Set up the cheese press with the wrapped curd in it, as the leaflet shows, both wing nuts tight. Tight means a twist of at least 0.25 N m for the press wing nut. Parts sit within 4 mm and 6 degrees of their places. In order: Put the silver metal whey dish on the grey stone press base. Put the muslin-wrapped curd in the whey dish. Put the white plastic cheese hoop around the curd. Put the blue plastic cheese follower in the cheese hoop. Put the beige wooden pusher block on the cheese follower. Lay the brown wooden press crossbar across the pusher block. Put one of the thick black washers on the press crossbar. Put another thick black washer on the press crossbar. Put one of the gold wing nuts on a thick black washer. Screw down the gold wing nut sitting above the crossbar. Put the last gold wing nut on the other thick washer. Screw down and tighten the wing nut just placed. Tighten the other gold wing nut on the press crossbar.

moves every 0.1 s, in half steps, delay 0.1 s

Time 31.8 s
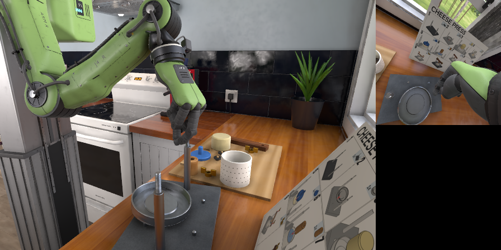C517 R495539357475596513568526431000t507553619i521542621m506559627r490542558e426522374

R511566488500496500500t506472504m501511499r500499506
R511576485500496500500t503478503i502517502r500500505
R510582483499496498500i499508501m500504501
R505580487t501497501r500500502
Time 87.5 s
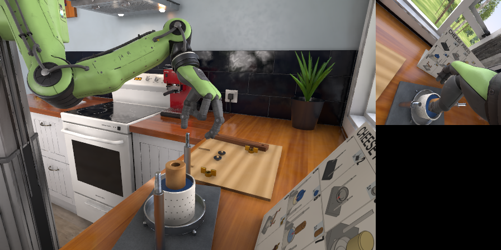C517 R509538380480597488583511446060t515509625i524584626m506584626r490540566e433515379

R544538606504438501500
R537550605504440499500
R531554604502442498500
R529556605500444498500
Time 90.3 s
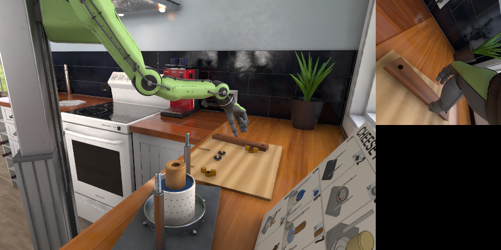C517 R557576481530592477560501580060t515509625i524584626m506584626r490540566e463519443

hold
hold
hold
hold
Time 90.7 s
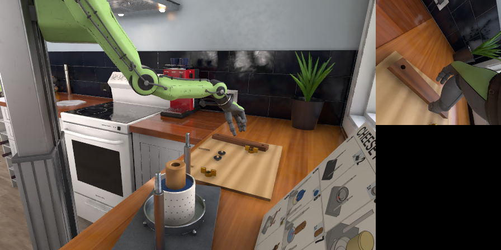C517 R556576481531592477560500580060t515509625i524584626m506584626r490540566e463519442

hold
hold
hold
hold
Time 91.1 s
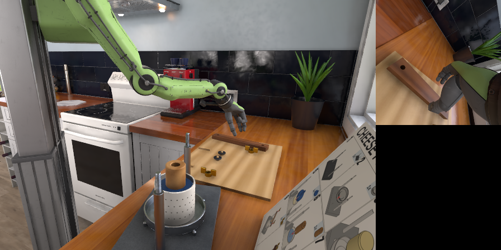C517 R555576481531592477560500580060t515509625i524584625m506584626r490540566e463519442

R504514500498498498500
R506526498
R504532498
R500534500500500498500
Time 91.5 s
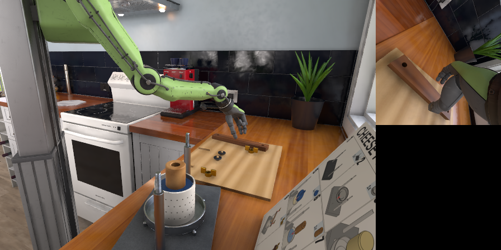C517 R556580481532592476559500581060t515509625i524584625m506584626r490540566e464518443

R498534500
R500528500
R500514500
R500504500
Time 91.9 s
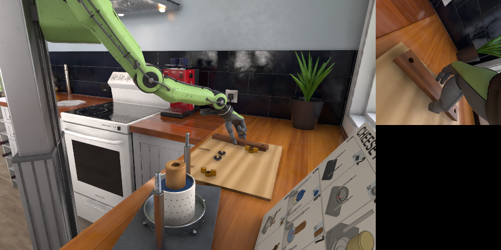C517 R556586481533592476559500581060t515509625i523584625m506584626r490540566e466517443

hold
hold
Rt500505500i500495500m500495500
hold
Rm500495500
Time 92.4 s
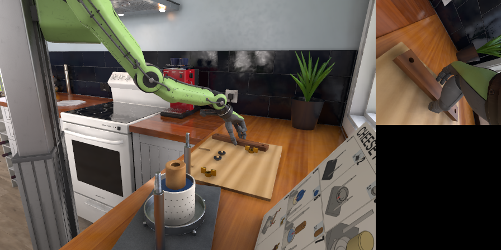C517 R556586481533592476559500581054t515512625i523582625m506581626r490540566e466517443

Rt500504500i501495500m500494500
Rt500504500i501495500m500494500
Rt500504500i500495500m500494500
Rt499504500i500495500m500494500
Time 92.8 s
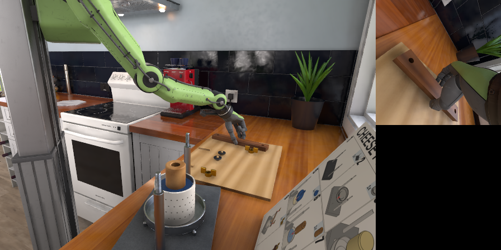C517 R556586481533592476559500580044t516517625i524578626m506573626r490540566e466517443

Rt499504500i500495500m500494500
Rt500505500i500495500m500499500
Rt500500499i500494500
Rt500499500i500494500m500500499
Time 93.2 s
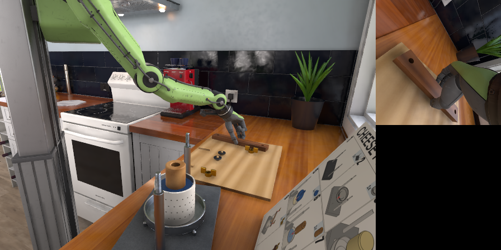C517 R556586481533592476559500581039t515519625i523573626m506572626r490540566e466517443

Ri500494500
Ri500494500
Rt500503500i500498500m500499500
Rt501515497i500493498m500494498r500500499
Rt502526493i499488496m500489496r500500497
Rt503533490i498483495m499485495
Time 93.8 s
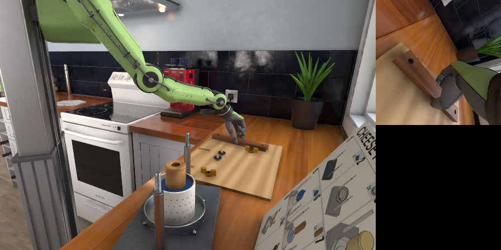C517 R556586481533592476559500580035t515520624i523570626m507570625r490540564e466517443

Rt503531491r500500497
R500494498i498482495m499484495r500500497
R500476498i499482495
R501454492502502500500t502524493i499486496m500489496r500500497
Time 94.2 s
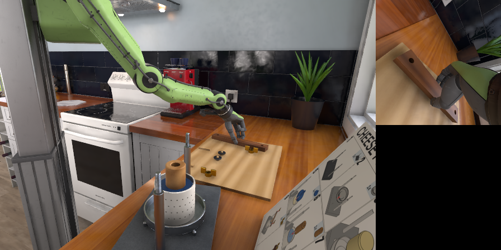C517 R556584481532592476559500581034t515520624i523569625m506569625r490540561e465517443

R494442478502506500500t501523494i499488497m500490496
R484442453502512502500t501525494i499487497r500501497
R476446430502518504500t502528492i499485496m499488495
R471452414502522506500t502531491i498484495m499486495r500501498
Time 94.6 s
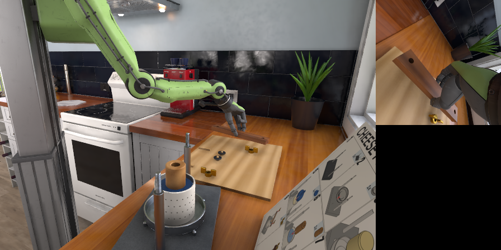C517 R553572471529593475566500575034t515520624i524569626m506569625r490541557e457523437

R467458408500522504500t503532490i498483495r500501499
R467464412498520504500r500501499
R470470424496516502500r500501499
R477476440496514502500
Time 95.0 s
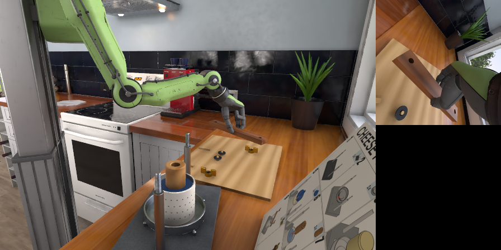C517 R545564453522593471576502565034t515520624i524569626m506569625r490543556e450527425

R482482453498512502500
R490488469498508500500
R495496484
hold
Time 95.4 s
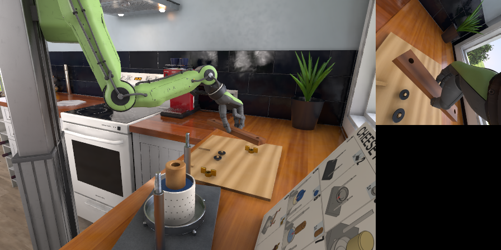C517 R542562446520593469580503560034t515520624i524569626m506569625r490543555e448528419

hold
hold
B500500496
B500500483
B500500464
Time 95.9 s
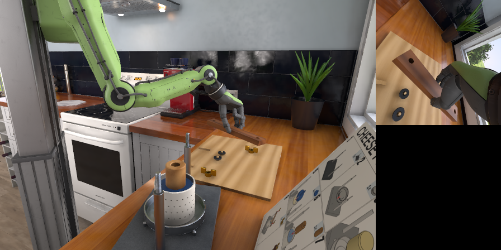C517 R542562445520593469580503560034t515520624i524569626m506569625r490543555e448528418

B500500448
R498498496 B500500439
B500500437
B500500441
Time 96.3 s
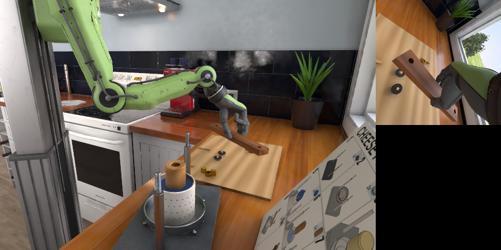C517 R539562420514593466589503546034t515520624i524569626m506569625r490543555e440528409

B500500450
B500500464
R501500502 B500500482
B493500499
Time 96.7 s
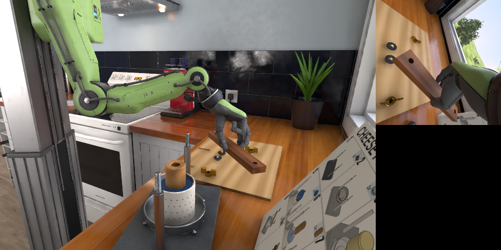C517 R533562401510593464594503534034t515520624i524569626m506569625r490543555e435528404

R502500504 B480500509
B465499514
R489492500 B457499516
B458499514
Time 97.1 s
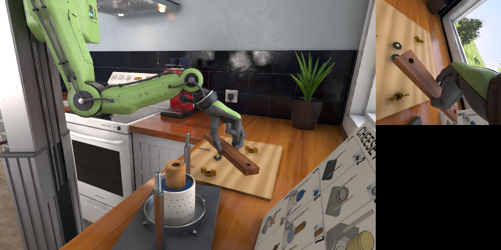C517 R525562405510593465593503537034t515520624i524569626m506569625r490543555e424528405

B469500510
B485500504
hold
hold
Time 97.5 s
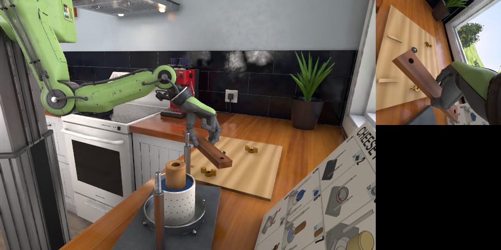C517 R513561407512593465592502539034t515520624i524569626m506569625r490543555e416528405

hold
hold
hold
hold
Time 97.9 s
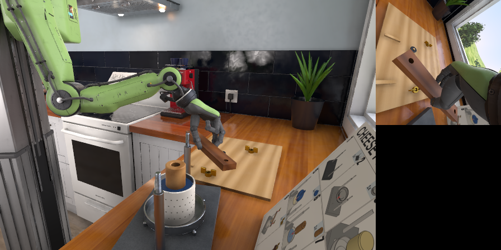C517 R514562407512593465592503539034t515520624i524569626m506569625r490543555e417528405

hold
hold
hold
R495478491500504500500
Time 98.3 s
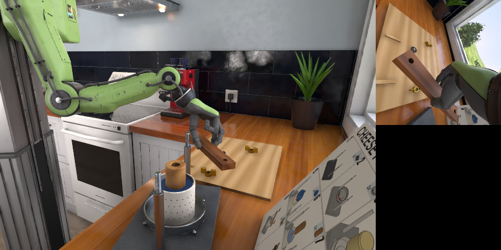C517 R515562407512593465592503539034t515520624i524569626m506569625r490543555e417528405

R494456481500508500500
R494438470499512498500
R493428460499516498500
R486420446499522498500
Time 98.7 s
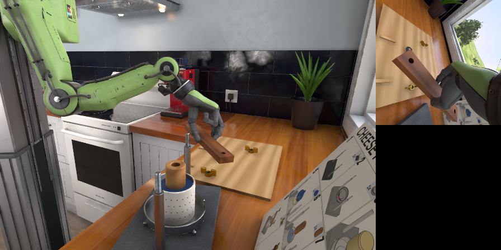C517 R513552402510593464595502532034t515520624i524569626m506569625r490543555e418527400

R477420432499528496500
R467434414500536494500
R460454402499540492500
R455476399497538492500
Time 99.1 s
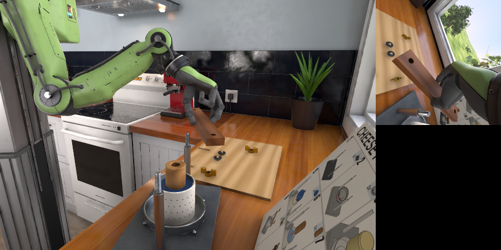C517 R508536387505593462600498509034t515520624i524569626m506569625r490543555e417523384

R451490400496536493500
R453502412494530494500
R460508427496524493500
R471512445496518495500
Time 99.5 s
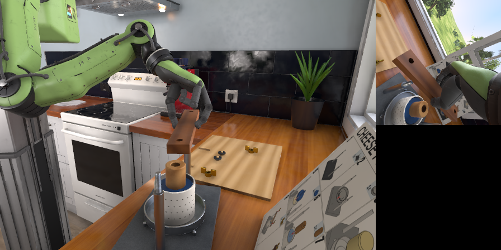C517 R497535366500591459599493485034t515520624i524569626m506569625r490543555e406517366

R480510460496510499500
R491506480
R498502494498502501500t504532490i497483495m500485494
R500500500
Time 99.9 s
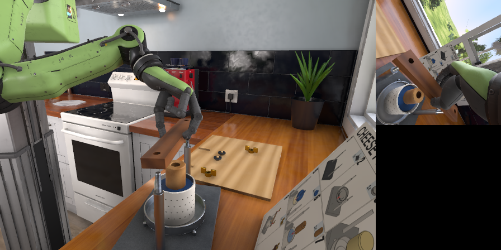C517 R494537359499590457597491478034t515520624i524569626m506569625r490543555e403514361

hold
hold
R500502500501500497500
R501506502
